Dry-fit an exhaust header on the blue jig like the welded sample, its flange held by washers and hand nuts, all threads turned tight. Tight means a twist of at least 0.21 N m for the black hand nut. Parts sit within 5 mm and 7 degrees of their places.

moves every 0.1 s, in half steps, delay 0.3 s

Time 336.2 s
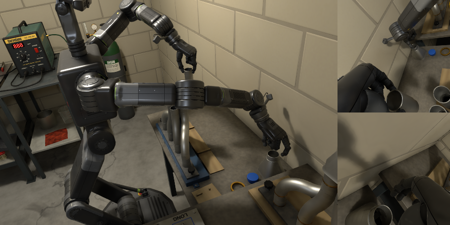C532 R586688450500600500566500425066t515507624i524587625m506587625r490540566l478539559e505606434 L508619514500600500411500545020t515478624i515431625m507455563r490457556l478458551e448560594

L420514447499502502500e497474469
L429552473
L450572492
L470578501
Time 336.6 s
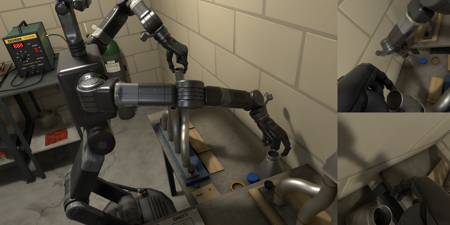C532 R586688449500600500566500425066t515507624i524587625m506587625r490540566l478539559e505606434 L495615499500600500411500546020t516478624i515431625m507455563r490457556l478458551e447552585

L482568502
L490552500
L492538502e515514493
L494520501e507506493
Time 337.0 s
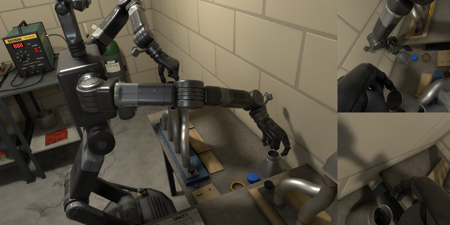C532 R586688450500600500566500425066t515507624i524587625m506587625r490540566l478539559e505606435 L489629498500600500411500546020t516478624i515431625m507455563r490457556l478458551e451555583

L496506502
hold
hold
hold
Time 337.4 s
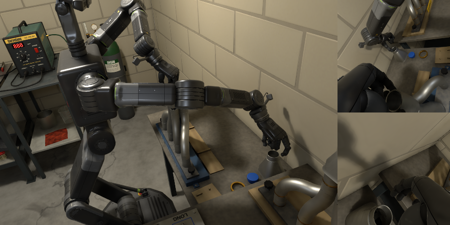C532 R586688450500600500566500425066t515507624i524587625m506587625r490540566l478539559e505606434 L488635498500600500411500546020t516478624i515431625m507455563r490457556l478458551e452557582

hold
L498498503
hold
L497498505
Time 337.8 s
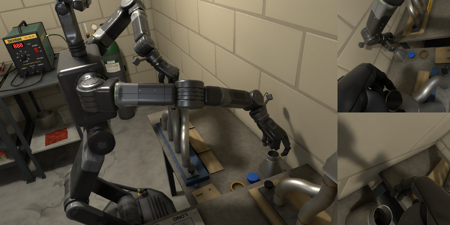C532 R586688450500600500566500425066t515507624i524587625m506587625r490540566l478539559e505606434 L488635498500600500411500546020t516478624i515431625m507455563r490457556l478458551e452557582

hold
hold
hold
hold
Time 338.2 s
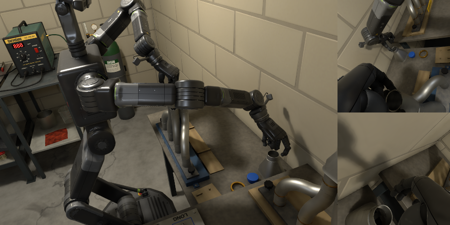C532 R586688450500600500566500425066t515507624i524587625m506587625r490540566l478539559e505606434 L488635499500600500411500546020t516478624i515431625m507455563r490457556l478458551e452557583

L499500502501500498500
L499502504503500499500
L501504506504500501500
L501506506
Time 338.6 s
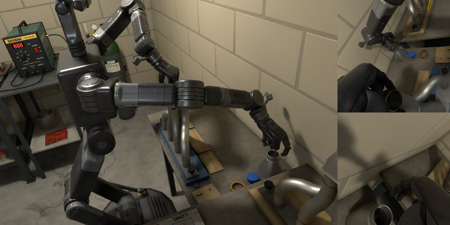C532 R586688450500600500566500425066t515507624i524587625m506587625r490540566l478539559e505606434 L488635499500600500411500546020t516478624i515431625m507455563r490457556l478458551e452557583

L499508504
L498508503
L496508502
L497510501
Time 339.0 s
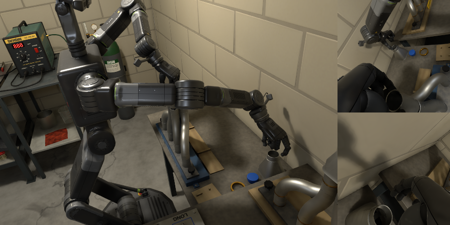C532 R586688450500600500566500425066t515507624i524587625m506587625r490540566l478539559e505606434 L489637499499600502411498546020t516478624i515431625m507455563r490457556l478458551e453557582

L497510501
L497510501
L496508502
L496510502
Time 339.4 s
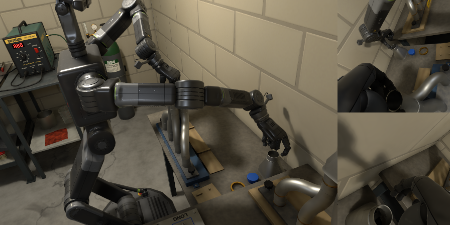C532 R586688450500600500566500425066t515507624i524587625m506587625r490540566l478539559e505606434 L489639499499600502411498546020t516478624i515431625m507455563r490457556l478458551e454559582

L496508502
L497510501
L497510501
L497508501
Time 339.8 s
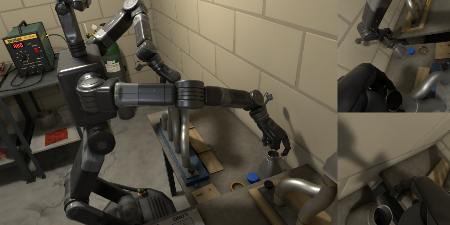C532 R586688450500600500566500425066t515507624i524587625m506587625r490540566l478539559e505606434 L489642500500600502411499546020t516478624i515431625m507455563r490457556l478458551e455560582

L496504502
L496500502
hold
hold
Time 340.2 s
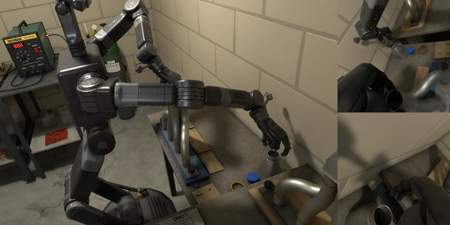C532 R586688450500600500566500425066t515507624i524587625m506587625r490540566l478539559e505606434 L489643499500600502411499546020t516478624i515431625m507455563r490457556l478458551e456562581

R498490499500494500500 L501498503
R499484497499488497500 L502498504t501484496i502515496
R500484493499480497500 Lt500495499i500505499
R500492490500476500500 L499498502t500501500i500499500
R499500494500476500500 Lt500501500i500499500
